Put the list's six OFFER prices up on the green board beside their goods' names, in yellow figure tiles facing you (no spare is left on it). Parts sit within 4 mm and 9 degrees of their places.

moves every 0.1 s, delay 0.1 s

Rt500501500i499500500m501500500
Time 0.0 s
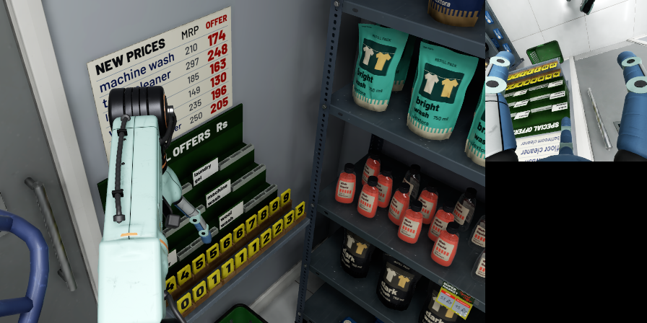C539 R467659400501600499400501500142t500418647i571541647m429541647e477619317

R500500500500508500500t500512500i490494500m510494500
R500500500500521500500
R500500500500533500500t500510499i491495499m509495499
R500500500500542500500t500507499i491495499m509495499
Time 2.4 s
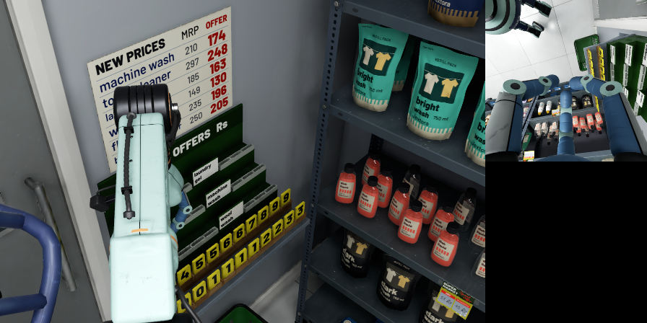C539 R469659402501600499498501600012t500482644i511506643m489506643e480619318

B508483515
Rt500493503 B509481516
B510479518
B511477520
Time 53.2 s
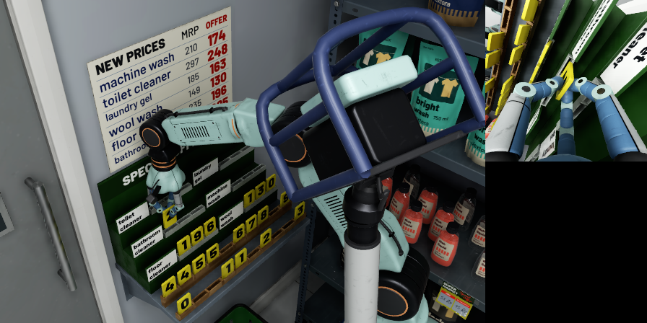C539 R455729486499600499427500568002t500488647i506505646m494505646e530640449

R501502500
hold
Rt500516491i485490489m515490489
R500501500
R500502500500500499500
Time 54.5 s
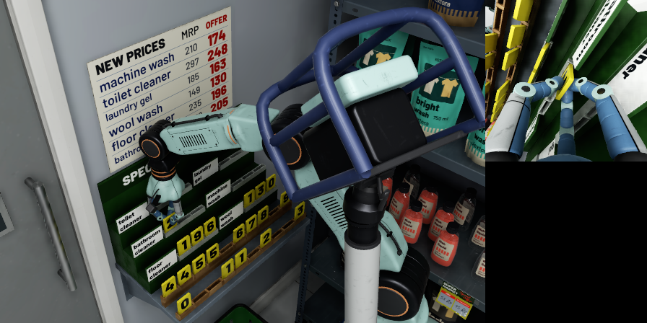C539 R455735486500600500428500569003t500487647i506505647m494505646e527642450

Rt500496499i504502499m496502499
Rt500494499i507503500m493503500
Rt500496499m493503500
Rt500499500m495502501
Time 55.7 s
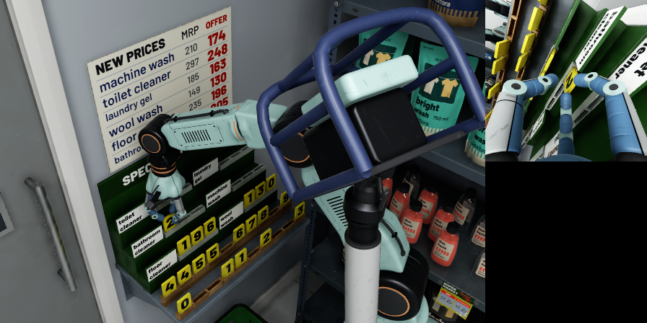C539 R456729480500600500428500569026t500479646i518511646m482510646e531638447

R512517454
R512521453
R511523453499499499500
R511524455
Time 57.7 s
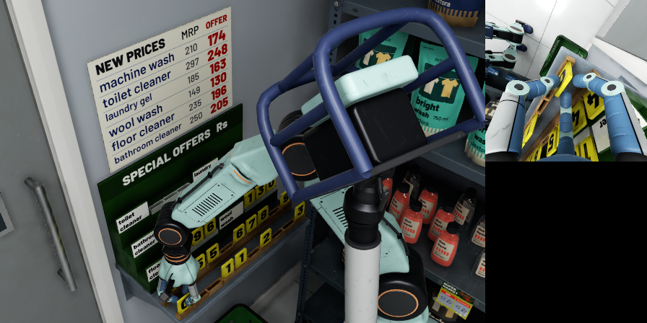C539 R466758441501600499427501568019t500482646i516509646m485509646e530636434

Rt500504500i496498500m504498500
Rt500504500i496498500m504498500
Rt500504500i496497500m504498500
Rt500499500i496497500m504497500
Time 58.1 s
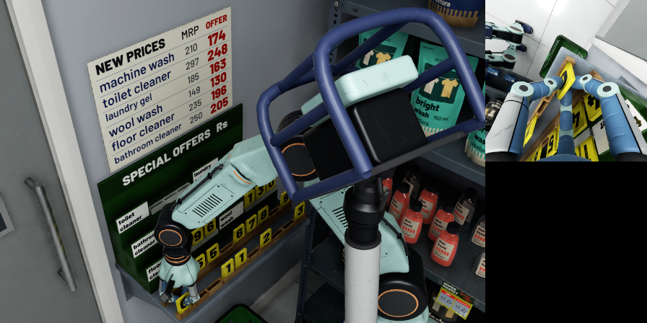C539 R466758441501600499427501568011t500487646i511507647m489507647e529636434

R500499500t500499500i496497500m499500500
R500494500i495497500
R500487501t500502499i499499499m502498499
R500476504t500507497i493496495m509494496
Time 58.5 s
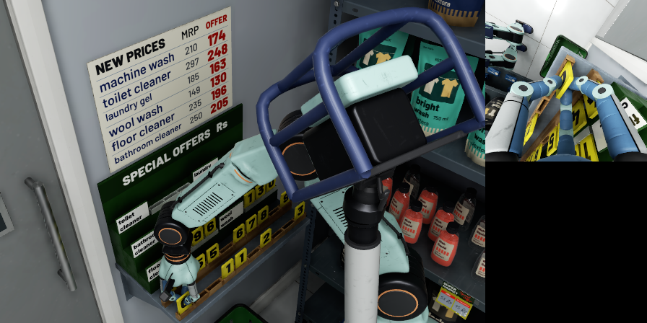C539 R467756441501600499427501568009t500485647i508505647m489506647e530635434

R501467509t500513494i488492491m516491491
R502464521t500515492i485490489m516490489
R502463531i486490490m514491491
R502466538
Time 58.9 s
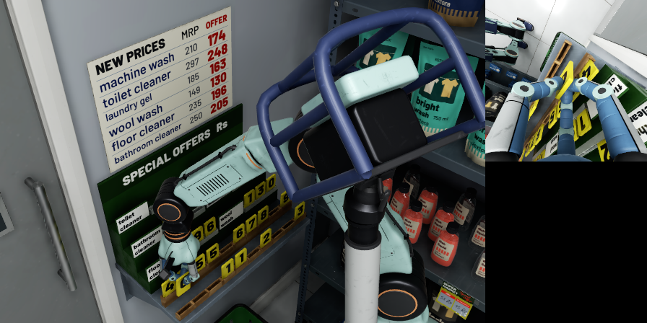C539 R467742447501600500427501568002t500488646i506504645m494504645e537631434

R502469540500500501500m513490491
R501470541i487489490
R500471542
R499474543500500500500
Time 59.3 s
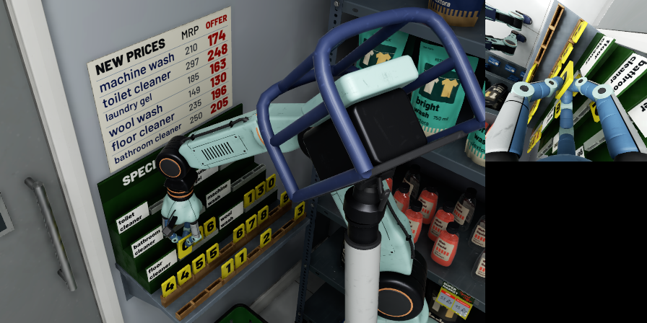C539 R467728465500600499427501568002t500488646i506504645m494504645e542629438

R498476545t500513493i485491490m515491490
R496481544
R495487544
R494501536
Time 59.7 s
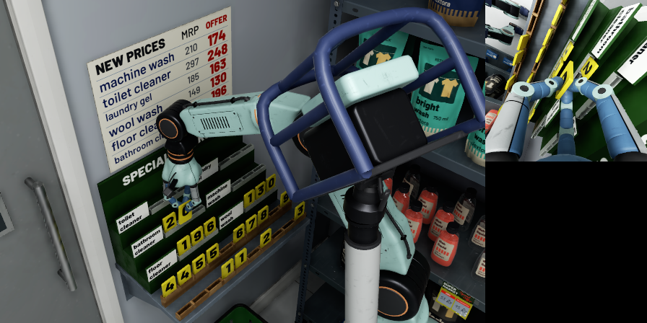C539 R466719484500600498427501568002t500488646i506504645m494504645e540632444

R493513527500500501500
R494522517
R496525509
R498521503
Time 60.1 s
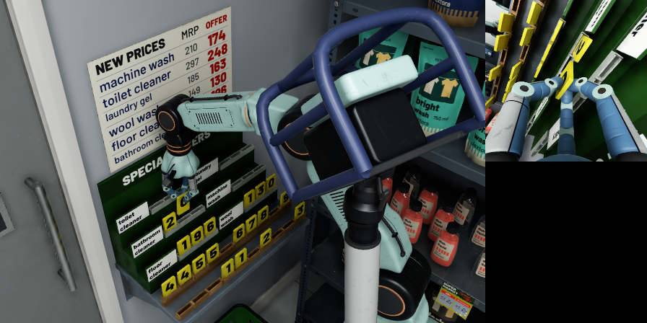C539 R463725495499600498427501568002t500488646i506504645m494504645e535637451

R499514501
R500507500
hold
hold
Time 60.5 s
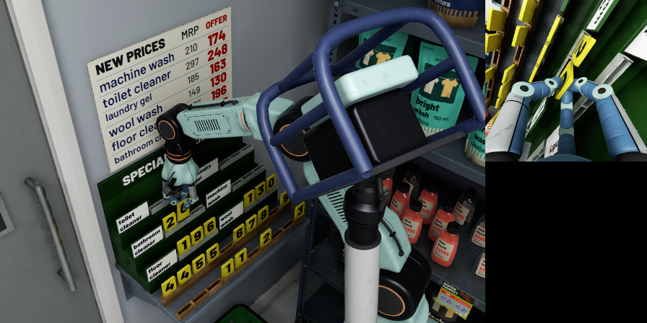C539 R463730495499600498427501568002t500488646i506504645m494504645e533639452

R500500498503500498500
R499500498505501496500
R499501498504500496500
R499503500
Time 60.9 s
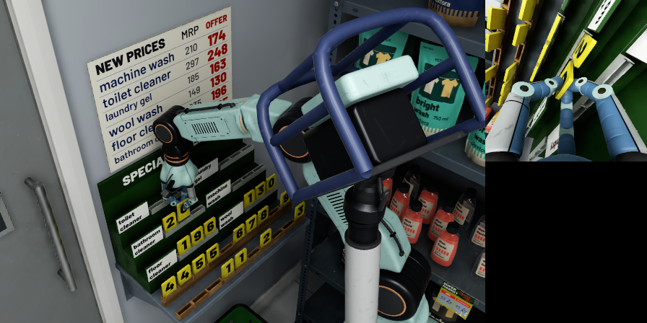C539 R463730495502600502427500569002t500488646i506504645m494504645e532639451

R500506500500500500500
R500508500
R500509500
R500509500t500510495i489493493m511493493
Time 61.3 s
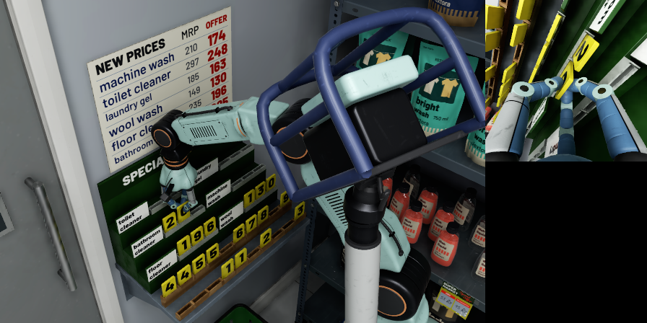C539 R463733495503600503427500569002t500488646i506504645m494504645e531640451

R500506500t500503499i496497498m504497498
Rt500499500i501500500m499500500
Rt500497500i503502500m497502500
Rt500496500i504502500m496502500
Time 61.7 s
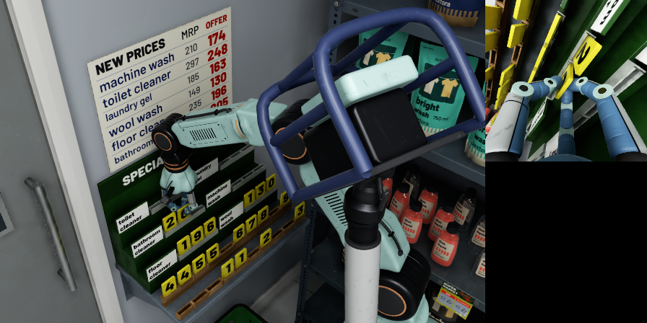C539 R463735495503600503427500569005t500486647i507505646m493505646e531641452

hold
Rt500499500i504502500m496502500
Ri504502501m496502501
R500499500t500497500i507503501m493503501
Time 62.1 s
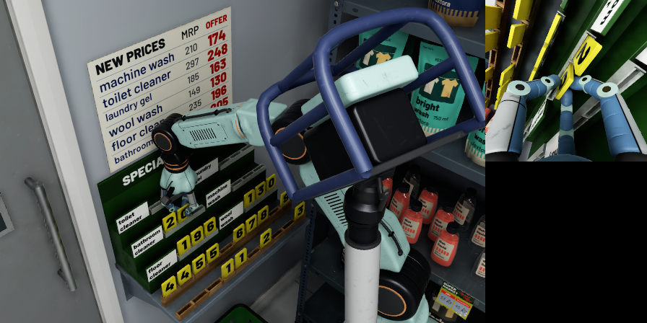C539 R463735495503600503427500568013t500483647i511507646m489507646e531641452

R500495500m494503501
R500489500t500497500
R501483499i502501500
R504481497499500500500m499500500
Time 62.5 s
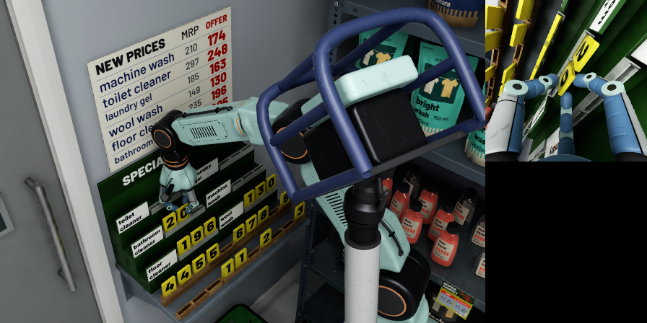C539 R463732495503600503427500568024t500480646i517510647m483510647e531640451

R510489491m499500500
R516502485499500501500i501500500
R522513479499500501500
R526522476
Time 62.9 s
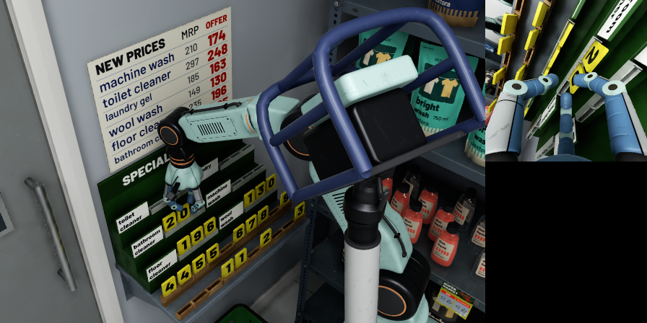C539 R468729490502600502427500568026t500479646i518510647m482511647e536636449

R526528476499500500500
R524529478498500500500
R519526483
R515522487499500501500
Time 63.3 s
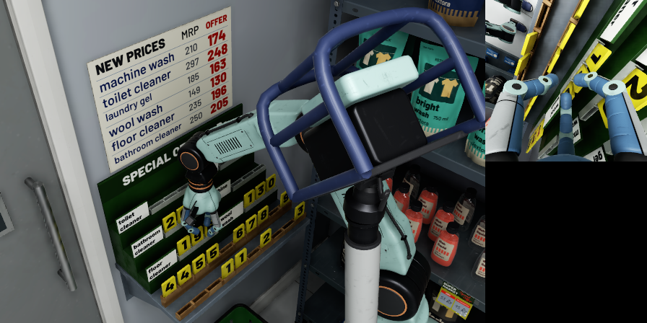C539 R479741480502600500427501568026t500479646i518510647m482511647e542631445

R508516493
R503511498
R501506500
hold
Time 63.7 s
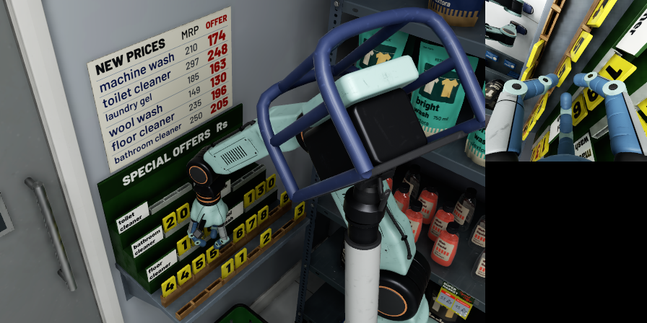C539 R482748477501600499427501568026t500479646i518510647m482511647e542631445

hold
R500506500
R500512500
R499513500
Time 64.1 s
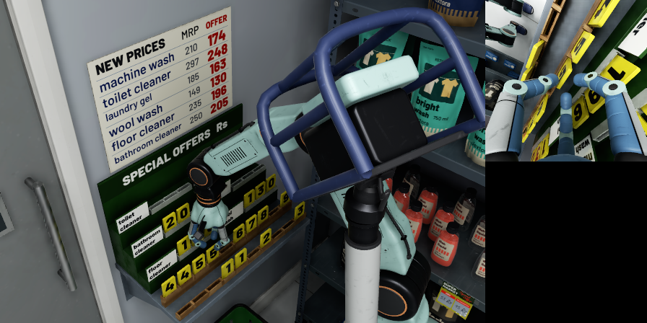C539 R482749477501600499427501568026t500479646i518510647m482511647e541631445

R500511500t500505500i496498500m505497500
R500508500
R500505500t500505500i496498500m505497500
Rt500505500i495497500m505497500
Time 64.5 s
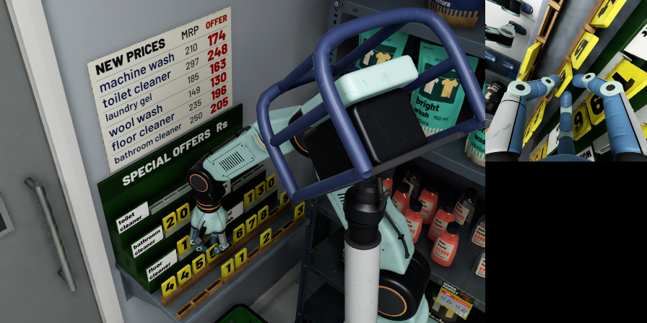C539 R482754477501600499427501568018t500483646i515509647m486508647e539633446

R500501500t500505500m505497500
Rt500505500i495497500m505497500
Rt500499500i495497500m505497500
Ri495497499m506496499
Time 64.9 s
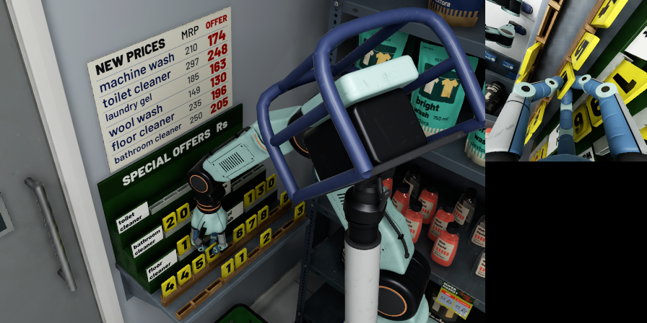C539 R482754477501600499427501568009t500487647i511507647m490506648e539633446

Ri494496499m506496499
Rt500502499i498498499m503498498
R500499500t500508496i493496495m508495494
R500493500t500513494i486492491m514491490
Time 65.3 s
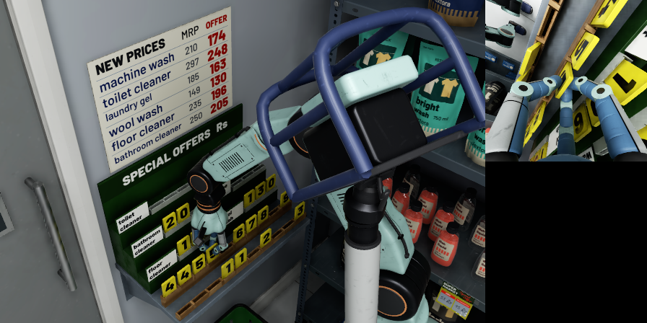C539 R482754477501600499427501568005t500485647i508504647m494504647e539633446

R500484500t500516492i483490487m518489487
R498470502
R496458506t500514493i484490489
R493454516
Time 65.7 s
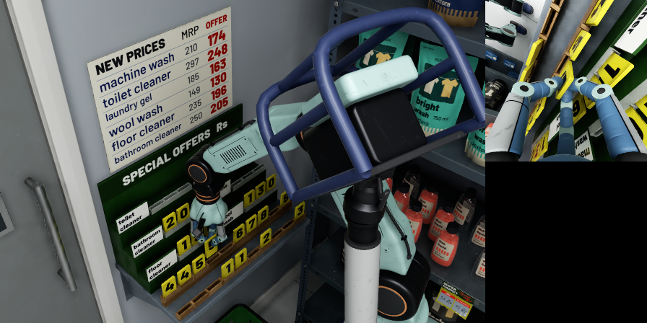C539 R481744478501600500427501568002t500487646i506504646m495504646e542631445

R489457526
R486468537499500501500
R485480544
R486493541
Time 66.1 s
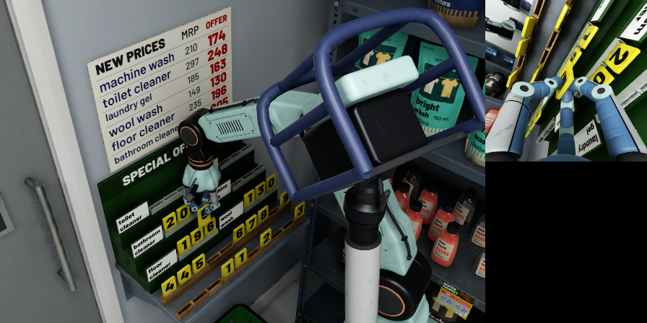C539 R476728491500600499427501568002t500487646i506504646m495504646e544631446

R487503534
R490509521
R494509510501500501500
R498505503
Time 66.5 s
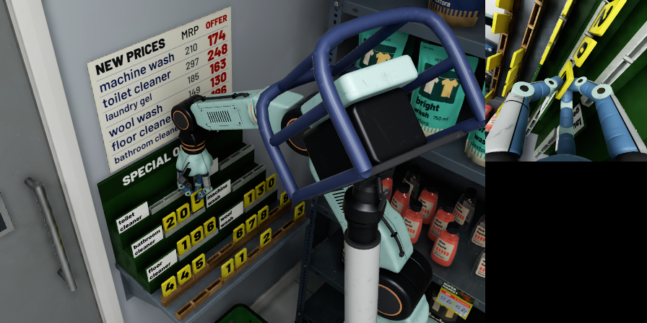C539 R471729503500600498427501568002t500487646i506504646m495504646e537637454

hold
hold
hold
R499502500500501500500
R498504501501501499500
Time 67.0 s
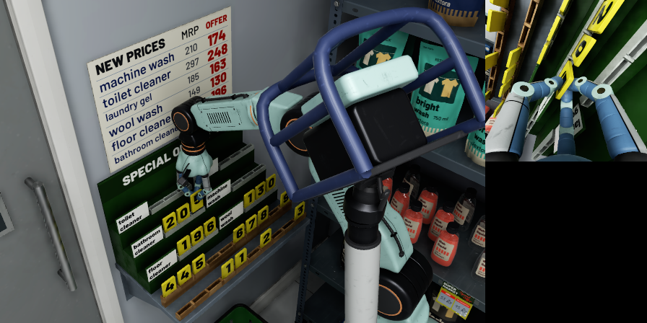C539 R471730504499600499427500568002t500487646i506504646m495504646e537638454

R499507501
R500509500
R500510500
R500509500t500511495i488493492m513492491
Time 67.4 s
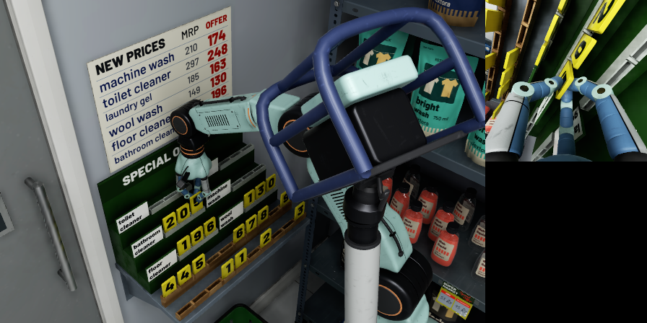C539 R471733504500600500428500569002t500487646i506504646m495504646e536639455

Rt500504498i496497497m505497497
R500501501t500499500i501500500m499500500
Rt500497500i503501500m497501500
R500500500t500495500i504502500m496502500
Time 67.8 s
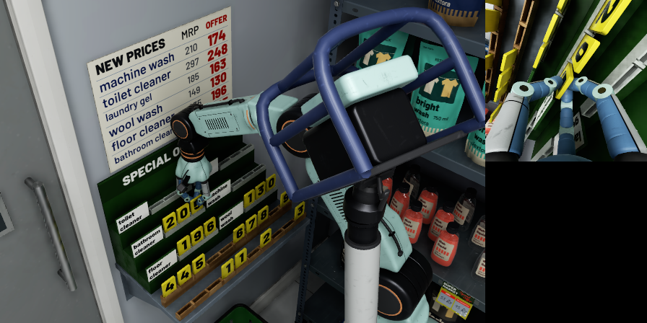C539 R471735504500600500428500569004t500486647i507505646m494505647e535639455

Rt500494500i506503500m492504500
Rt500496500i506503500
Rt500501500
R500499500t500499500i505503501m494503500
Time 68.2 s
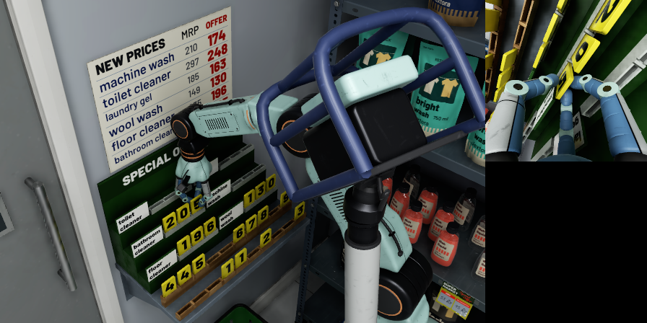C539 R471735504500600500428500569017t500480647i513507646m488508646e535639455

R500494500t500499500
R500488500
R502484498i502501500
R505483495
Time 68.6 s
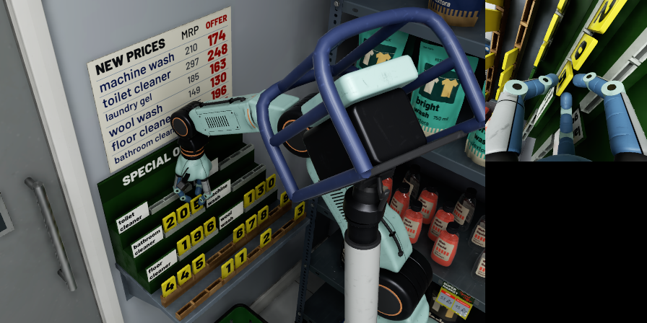C539 R471733504500600500428500569025t500479647i517510647m482511646e536639455

R512491489
R520502482
R527512476
R531517471499500499500
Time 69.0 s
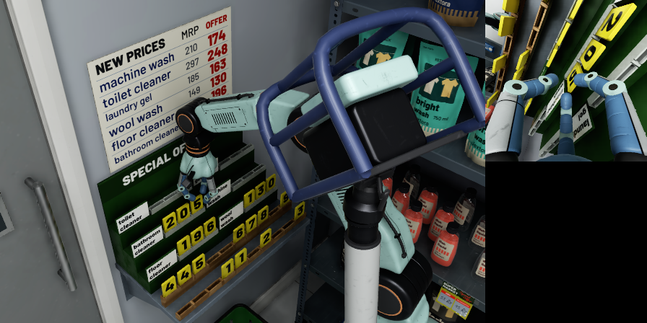C539 R476729499500600500428500569026t500479647i518510647m482511647e541634451

R533521470
R533523470
R531525471
R528525474
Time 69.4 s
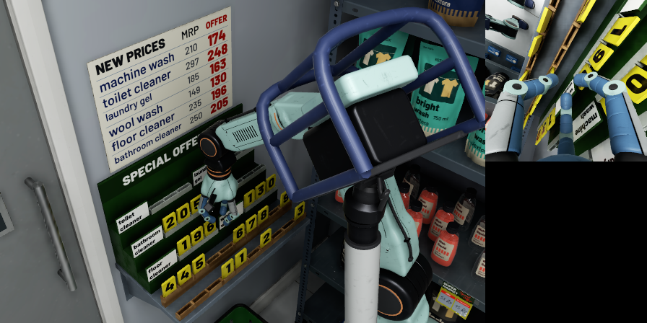C539 R490738486500600499428501569026t500479647i518510647m482511647e549628444

R521524480
R515523485500499499500
R508517492
R504512497
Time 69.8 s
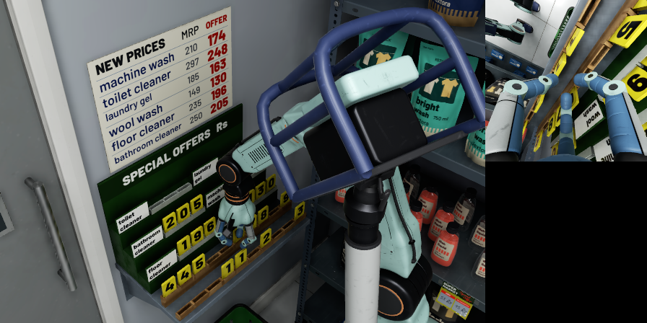C539 R500748477501600500427501568026t500479647i518510647m482511647e552626442

R501506500
hold
hold
hold
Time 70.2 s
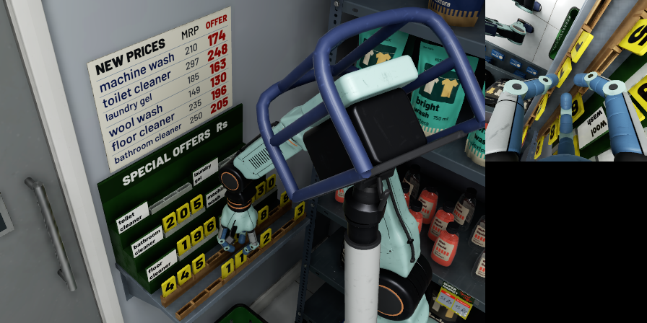C539 R501752476501600499427501568026t500479647i518510647m482511647e551627442

R500506500
R500511500
R500512500
R500511500t500505500i496498500m504497500
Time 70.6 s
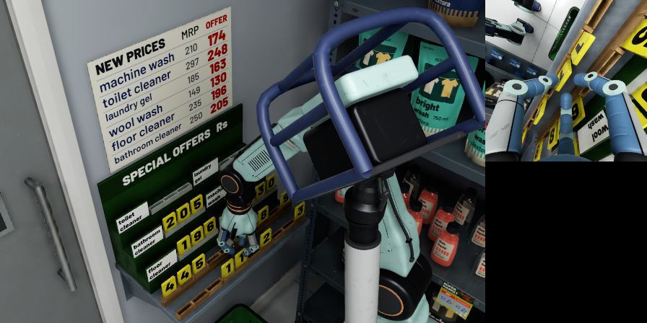C539 R501755477501600499427501568026t500479647i518510647m482511647e549628443

R500509500
R500506500t500505500i496497500m504497500
Rt500505500i495497500m504497500
Rt500505500i495497500m504498500
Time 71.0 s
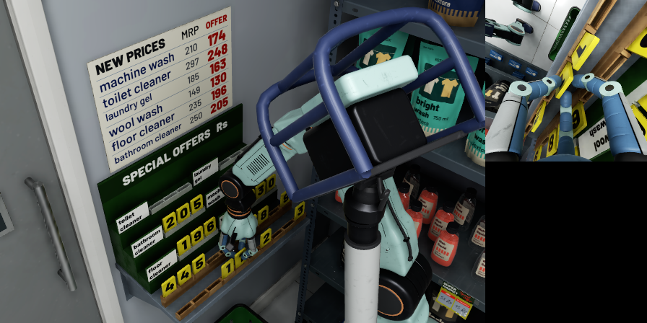C539 R501758476501600499427501568016t500484647i514508647m486508647e547629445

R500500500t500505500i495497500m505498500
Rt500500499i495497500m505497500
Rt500500499i494496499m505497499
R500499500i494496499m505496499
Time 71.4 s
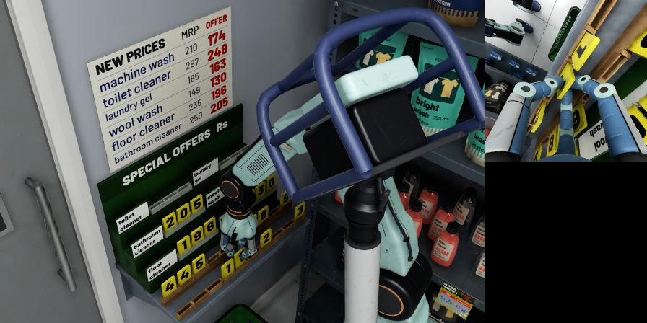C539 R501758476501600499427501568008t500486647i510506648m490506647e547629445

R500494500i499499499m505496499
R500487500t500504498i496497497m503498498
R500475501t500510496i489493493m509494494
R500465505t500514493i483490489m514491489
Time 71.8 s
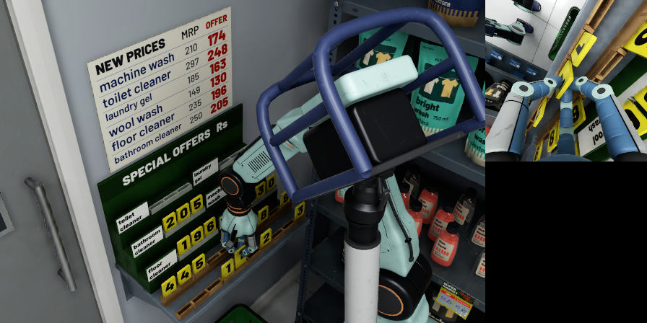C539 R501754477501600499427501568005t500486647i507505647m493505647e549628444

R502463515500501500500t500515492i483489488m516490488
R502467526t500515492m516490488
R502472537i483489488
R502477543t500514493
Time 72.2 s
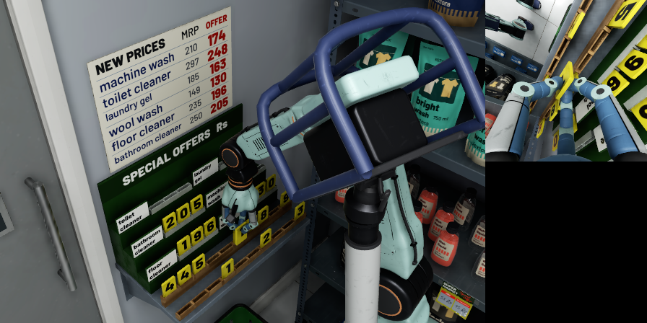C539 R501739485501600499427501569002t500487646i505504646m494504646e555625441

R502480546
R502483547
R500486548501500500500
R499488549
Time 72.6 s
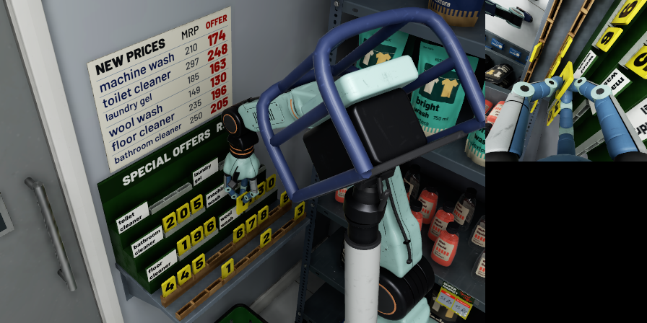C539 R502730505501600499428501569002t500487646i505504646m494504646e554627447

R497491548
R495494545
R493500539501500501500
R492505530
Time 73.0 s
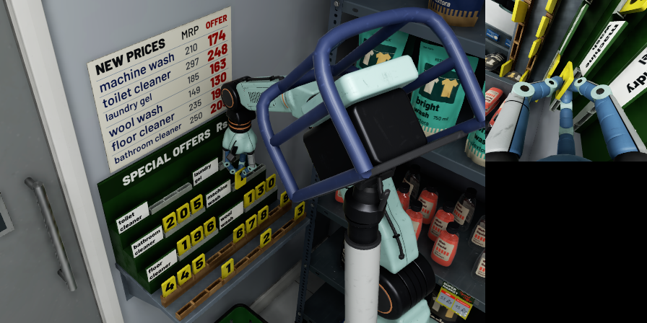C539 R500727525501600499428501569002t500487646i505504646m494504646e549634458

R495508517
R497508507
R499505502
hold
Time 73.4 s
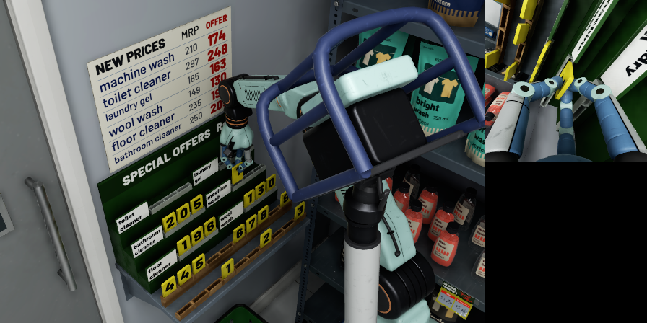C539 R498730532500600499428500569002t500487646i505504646m494504646e546639465

hold
hold
R499501500500499500500
R499503500
R500507500500499500500
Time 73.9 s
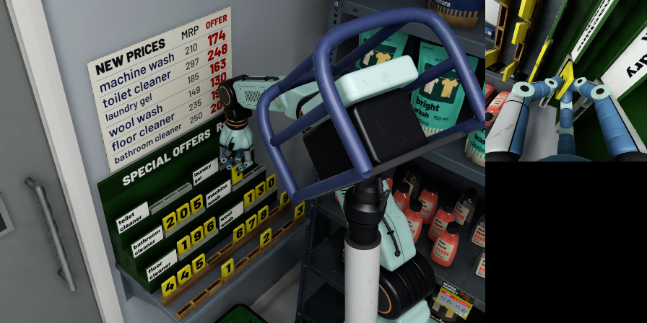C539 R498731532500600500427500568002t500487646i505504646m494504646e545639465

R500509500
R500509500
R500509500t500511495i487492492m512493492
Rt500504499i495497498m504497498
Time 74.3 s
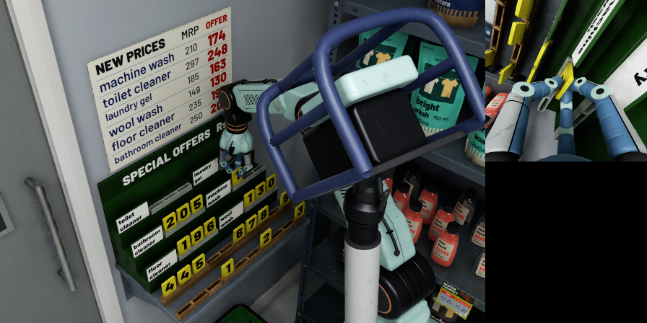C539 R498734532500600500427500568002t500487646i505504646m494504646e545640466

R500502500t500499500i501500500m499500500
Rt500497500i503501500m497501500
Rt500495499i504502499m496502499
Rt500495499i508504500m494504500
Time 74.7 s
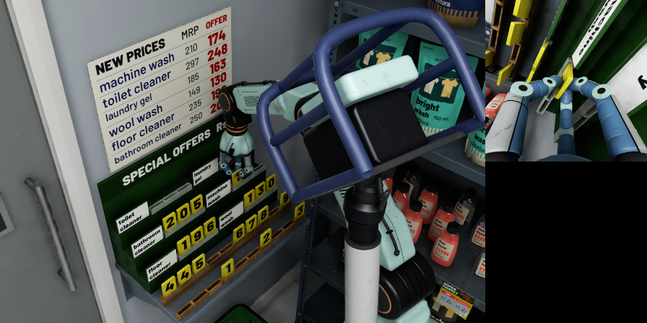C539 R498735532500600500427500568007t500484647i507505647m492505646e545640466

Rm494503500
Rt500501500
R500499500t500499500i506503500m494503500
R500494500i504502500m496502501
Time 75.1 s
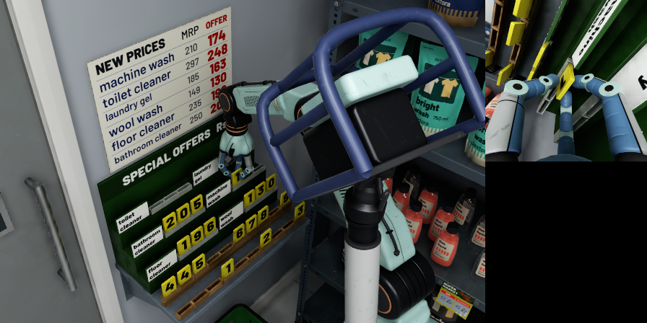C539 R498735532500600500427500568019t500481646i514509647m486508646e545640466

R500487499m497502501
R501482497
R502481494
R505490486
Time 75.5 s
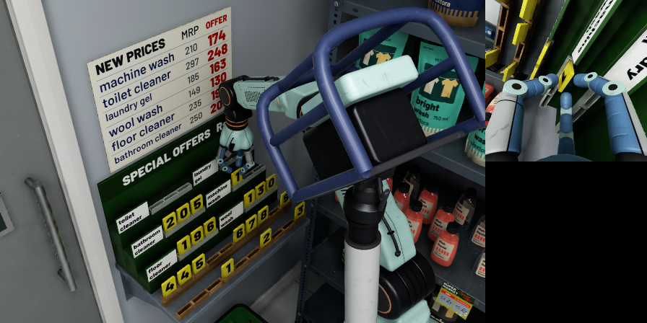C539 R498729531500600500427500568025t500479646i518511647m482510647e546639464

R508501476
R511514468499501499500
R512522463
R513527463
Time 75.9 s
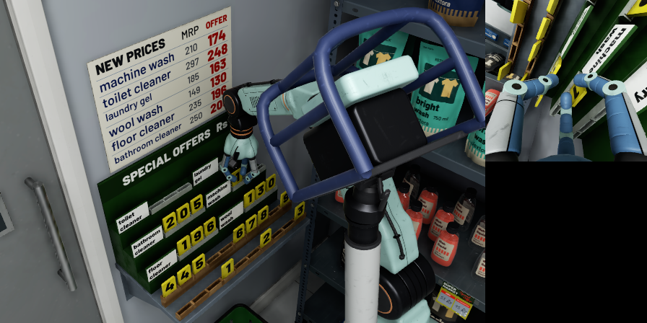C539 R502732520501600499427501568025t500479646i518511647m482510647e549633458

R512528465
R510527472
R507523480
R504518489
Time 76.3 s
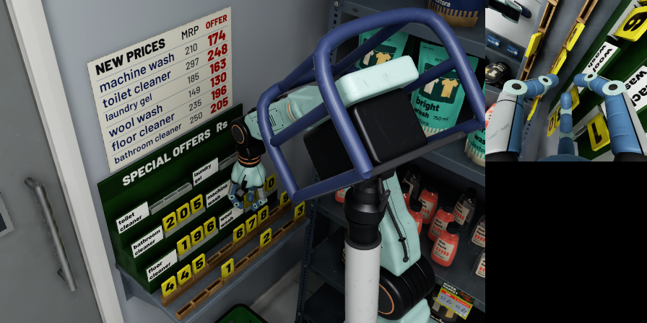C539 R507743506501600499427501568025t500479646i518511647m482510647e551630452

R502512496
hold
R500501500
hold
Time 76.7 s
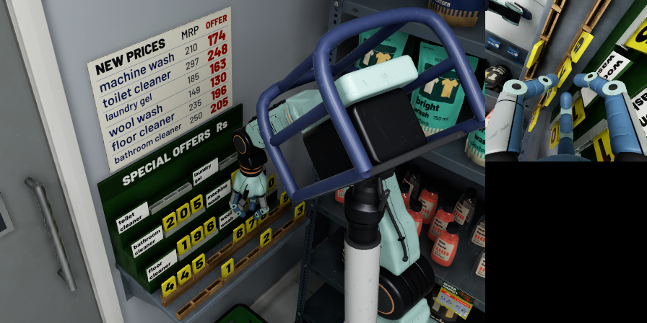C539 R508748504501600499427501568025t500479646i518511647m482510647e551630452

hold
R500506500
R500512500
R500513500
R500511500t500504500i496497500m504497500
